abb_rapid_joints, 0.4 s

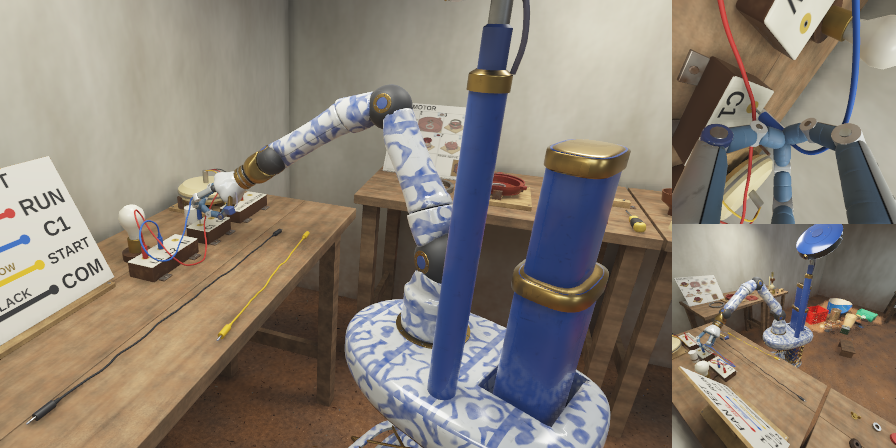R joints 19 32 37 100 52 7 -78, 689 192 93, 67 47 -58, 48 32 82, 0, tips 0 -7 130, 8 2 134, -8 3 134. Torso joints 358. Base. Camera -370 763 542, 64 -66 -39, -71 -70 3
MoveAbsJ [18.8,31.7,37.2,99.5,52.1,7.1,-78.2], vmax, fine, tool0;
g_MoveTo 0.4;
Set_thumb [0.0,-7.4,130.4];
Set_index [8.1,2.4,134.0];
Set_middle [-8.3,2.5,134.1];
Set_torso [357.9];
Set_base [0.0,0.0,0.0];

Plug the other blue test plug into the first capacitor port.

MoveAbsJ [18.8,30.4,36.8,100.2,52.1,7.7,-77.5], vmax, fine, tool0;
g_MoveTo 0.0;
Set_thumb [0.0,-1.2,126.1];
Set_index [-8.6,-4.8,120.6];
Set_middle [8.3,-4.6,120.7];
